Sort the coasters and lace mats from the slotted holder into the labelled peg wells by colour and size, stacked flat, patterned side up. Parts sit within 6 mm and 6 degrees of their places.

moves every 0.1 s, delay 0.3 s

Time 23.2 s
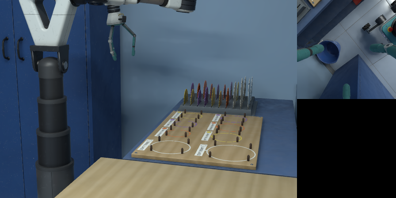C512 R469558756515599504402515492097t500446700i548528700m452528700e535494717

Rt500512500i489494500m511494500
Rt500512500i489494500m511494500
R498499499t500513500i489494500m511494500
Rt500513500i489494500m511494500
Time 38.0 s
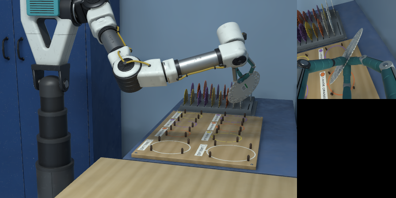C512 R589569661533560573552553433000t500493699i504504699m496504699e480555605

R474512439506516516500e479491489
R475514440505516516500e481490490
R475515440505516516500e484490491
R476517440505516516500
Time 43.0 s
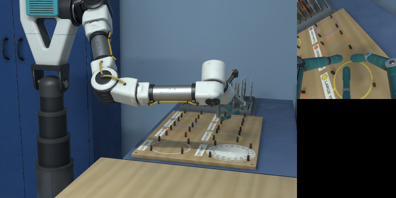C512 R578598646535562571536561429018t500485699i513508699m487508699e463566608

R521488569494483484500e536505519
R522489569494483484500e538503521
R522490569494483484500e540502522
R522490569494483483500e541500524
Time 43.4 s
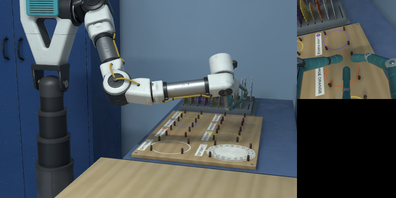C512 R585594669532560573560547436018t500485699i513508699m487508699e472569613

R521491568494483483500e542498525
R521491569494483483500e543496528
R521492569493483484500e544494530
R522493569494484484500
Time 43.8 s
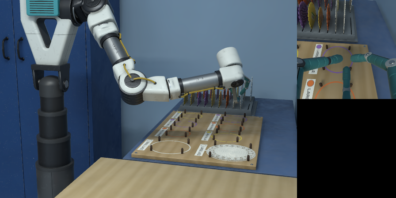C512 R593591692528560575580529447018t500485699i513508699m487508699e485569620

R521495567494485485500
R519497561496489488500
R516499553497492492500
R511503539
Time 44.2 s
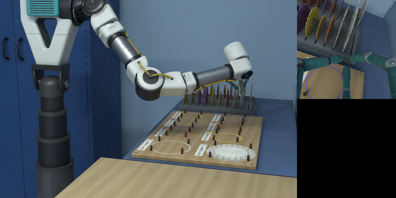C512 R600589716524560576592510463018t500485699i513508699m487508699e499568630

R506504526
R502504513
hold
hold
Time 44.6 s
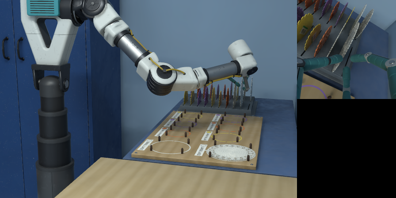C512 R605590733522561576596500472018t500485699i513508699m487508699e509565639

hold
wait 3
R498499498
hold
hold
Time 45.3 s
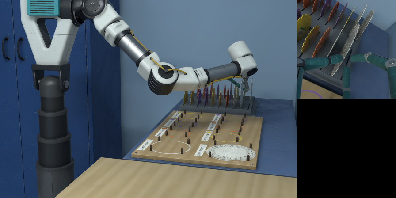C512 R606591735522561576596500472018t500485699i513508699m487508699e510565641

hold
hold
R500504506t500504500i496498500m504498500
R501508512
R502509514t500504500i496498500m504498500
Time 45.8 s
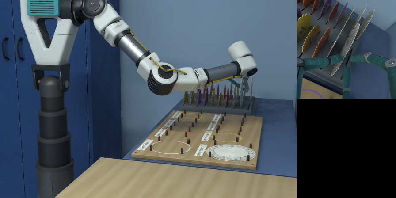C512 R606591735522561576596500472018t500485699i513508699m487508699e510565640

R502506510t500504500i496498500m504498500e504503513
Rt500504500i496498500m504498500
R500500501t500504500i496498500m504497500
Rt500499500i496497500m500499500
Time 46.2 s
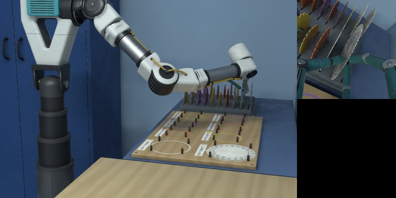C512 R606594738522561576596500472008t500490699i509506699m491506699e511566642

Ri496497500
Rt500503499i498498499m503498499
Rt500509498i494495497m509495497
Rt500512496i489493494m514492494
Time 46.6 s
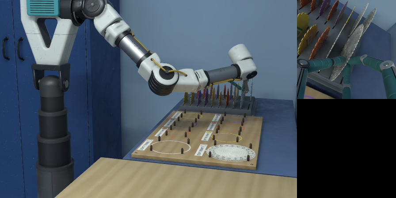C512 R607594739522561576596500472003t500490700i505504700m493504700e511566644

Rt500511496i488492494
R498494498i488492494m513492494
R497487494
R495472487
R493462483t500511496
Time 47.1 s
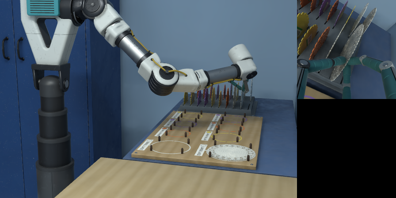C512 R607594739522561576596500472000t500493699i504504699m495504699e511566644

R494467486
R496480492
R498493497
hold
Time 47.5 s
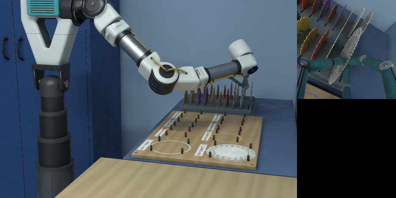C512 R606587735523561576596500472000t500493699i504504699m495504699e511564641

hold
R495491489t500513495i486491493m515490493
R492483477501502502500t500515494i483489491m518489491
R487476461502505505500e487499481
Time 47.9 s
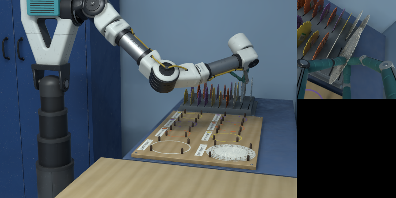C512 R605583733522561576596500472000t500493699i504504699m495504699e511562639

R483473449504509509500t500515494e482501477
R480473442505512512500e477502474
R479476438505515514500m518488491e474501473
R479480437505516515500e473501474
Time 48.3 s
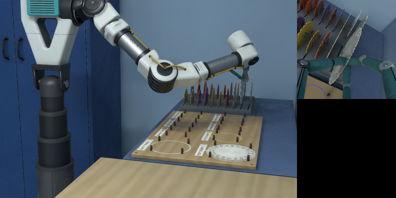C512 R604579727523561576595502470000t500493699i504504699m496504699e509562635

R479484436506516515500
R479489436506516516500
R479492435506516516500
R479494435506516516500
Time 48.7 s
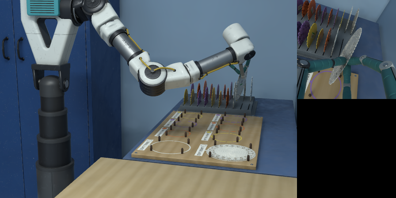C512 R598571707526560576588518455000t500493699i504504699m496504699e500563625

R479497435506516516500e471499481
R478499436506516516500
R479502436506516515500
R479503436506516515500
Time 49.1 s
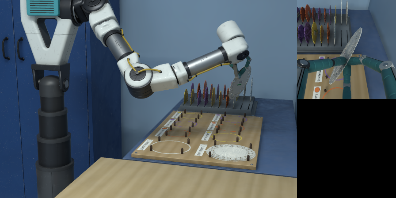C512 R591568684530560575572537442000t500493699i504504699m496504699e489563617

R479505436506516515500e475494484
R479507436506516516500e477493485
R479509437505516516500e479492487
R480511437505517516500e481490487
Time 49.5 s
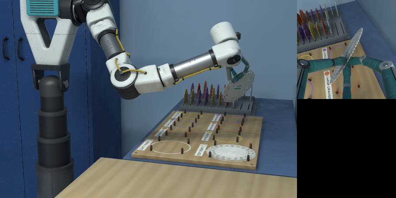C512 R584569662533560573552553433000t500493699i504504699m496504699e478562610

R480512438505517516500e482489487
R480514438506517516500e484488487
R480515438506516515500e487487488
R480517439506516515500e490487489
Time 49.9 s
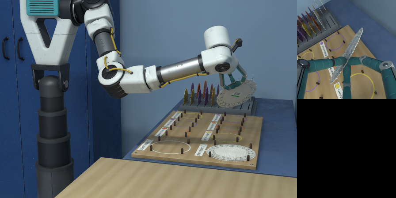C512 R578572640536561571528565429000t500493699i504504699m496504699e469560605

R480518439505516515500e493485489
R480521440505516516500e497485490
R481523441505516516500
R481527443505515514500
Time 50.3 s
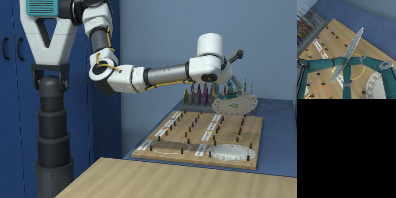C512 R572577618538563568502573432000t500493699i504504699m496504699e463556601

R483530446504513512500
R487536459502509508500
R492542474
R497549490
